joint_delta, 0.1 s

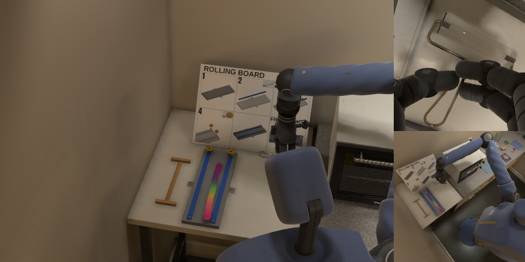R joints 118 27 -126 97 -64 21 -26, 814 -161 55, 0 1 -100, -100 -7 0, 0, tips 0 -12 159, 15 5 158, -15 10 162. Torso joints 636. Base. Camera -790 327 1527, 77 -9 -63, -12 -99 0

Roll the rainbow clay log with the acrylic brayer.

R498491497494494504497501t500503498i500501501m500495498 B500500500
